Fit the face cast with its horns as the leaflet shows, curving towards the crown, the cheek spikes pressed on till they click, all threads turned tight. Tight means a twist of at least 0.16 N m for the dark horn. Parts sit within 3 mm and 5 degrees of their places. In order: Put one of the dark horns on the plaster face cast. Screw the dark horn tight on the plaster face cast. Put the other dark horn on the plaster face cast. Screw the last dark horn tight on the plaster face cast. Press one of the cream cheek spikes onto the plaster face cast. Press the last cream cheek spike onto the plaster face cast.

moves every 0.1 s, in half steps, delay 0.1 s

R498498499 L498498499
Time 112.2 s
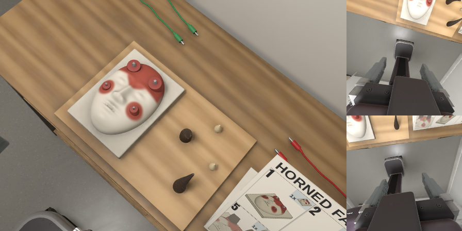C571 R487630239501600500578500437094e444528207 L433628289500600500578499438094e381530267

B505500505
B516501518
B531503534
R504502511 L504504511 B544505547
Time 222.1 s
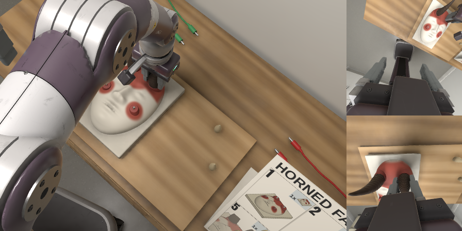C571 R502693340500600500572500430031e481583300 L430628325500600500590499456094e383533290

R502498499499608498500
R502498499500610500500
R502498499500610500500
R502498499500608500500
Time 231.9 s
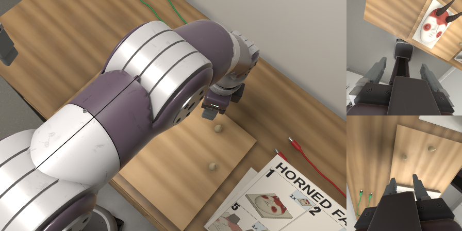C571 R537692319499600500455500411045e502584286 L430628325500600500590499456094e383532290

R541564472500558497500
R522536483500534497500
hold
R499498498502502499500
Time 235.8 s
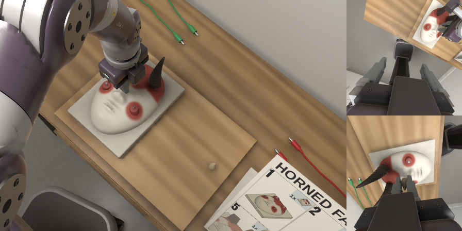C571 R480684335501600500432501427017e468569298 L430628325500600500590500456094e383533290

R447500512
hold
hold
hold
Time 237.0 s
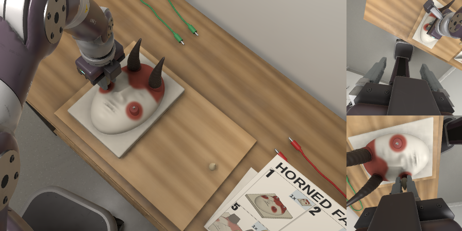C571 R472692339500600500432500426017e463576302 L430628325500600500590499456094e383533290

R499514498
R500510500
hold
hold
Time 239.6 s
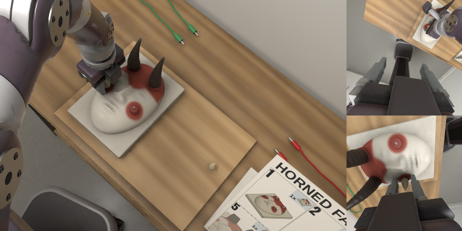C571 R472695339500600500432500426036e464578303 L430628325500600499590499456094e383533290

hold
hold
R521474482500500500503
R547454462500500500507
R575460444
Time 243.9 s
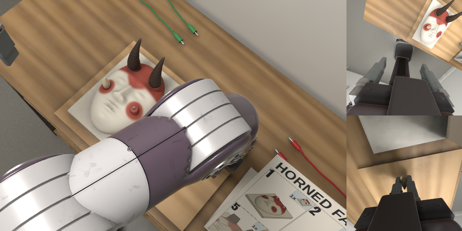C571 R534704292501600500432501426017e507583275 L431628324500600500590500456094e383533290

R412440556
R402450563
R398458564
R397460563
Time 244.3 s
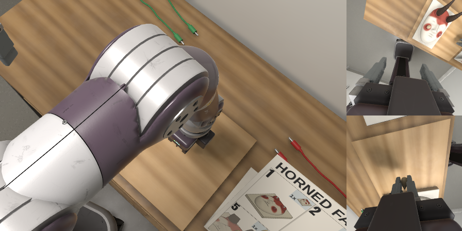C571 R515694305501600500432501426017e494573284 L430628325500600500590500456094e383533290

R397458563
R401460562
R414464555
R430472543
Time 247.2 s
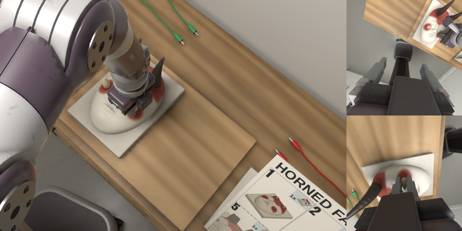C571 R489695323500600500432500426017e476574296 L430628325500600500590499456094e383533290

hold
R499498498
R499494498
R499492498
hold
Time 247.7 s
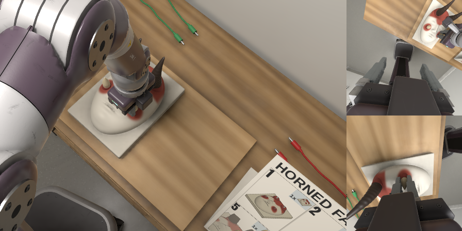C571 R489695323500600500432500426017e476574296 L430628325500600499590499456094e383533290

hold
R499496498499500498519
R499498498
R499500498500500500500
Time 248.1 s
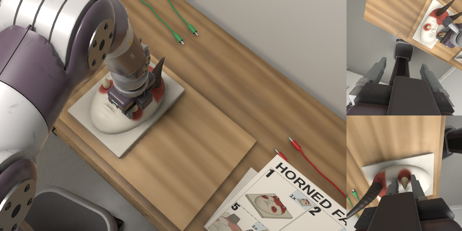C571 R489694323500600500432500426036e476573296 L430628324500600500590499456094e383533290

hold
hold
hold
hold
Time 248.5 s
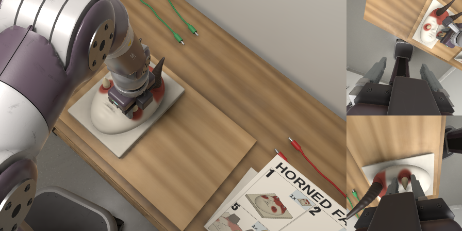C571 R489695323500600500432500426036e476574296 L430628325500600500590499456094e383533290

R498498497
hold
hold
hold
R492456493
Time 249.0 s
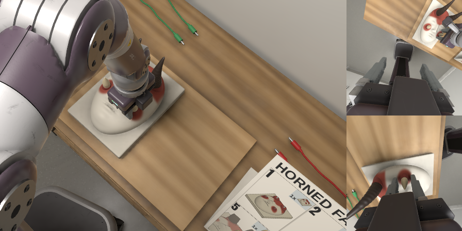C571 R489694323500600500432500426036e476574296 L430628325500600500590499456094e383533290

R485414484
R467394462
R450400443
R446416441
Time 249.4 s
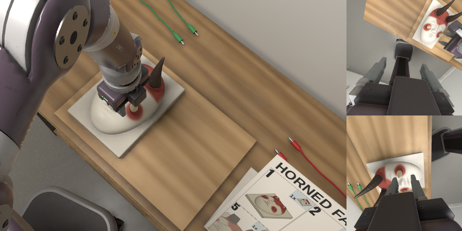C571 R483676317501600501432501426036e469556286 L430628324500600499590499456094e383533290

R456436451
R474464469
hold
hold
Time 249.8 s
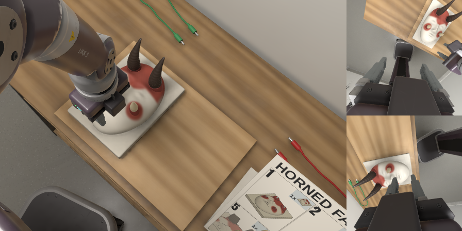C571 R477667310501600501432501426036e465548279 L430628324500600499590499456094e383533290

hold
hold
hold
hold
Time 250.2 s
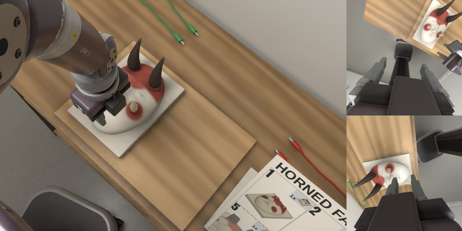C571 R477667310500600500432500426036e465548279 L430628325500600500590499456094e383533290

hold
hold
hold
hold
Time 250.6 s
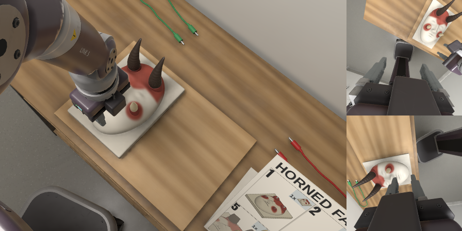C571 R477667310500600500432500426036e465548279 L430628325500600499590499456094e383533290

hold
hold
hold
hold
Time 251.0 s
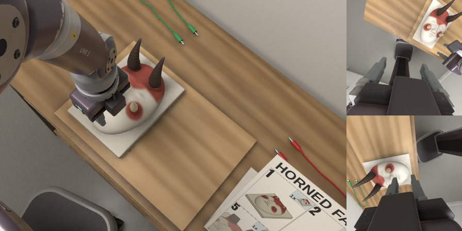C571 R477667310500600500432500426036e465548279 L430628325500600500590499456094e383533290

hold
hold
hold
hold
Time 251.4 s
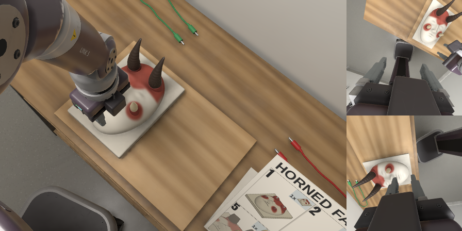C571 R477667310500600500432500426036e465548279 L430628325500600500590499456094e383533290

done
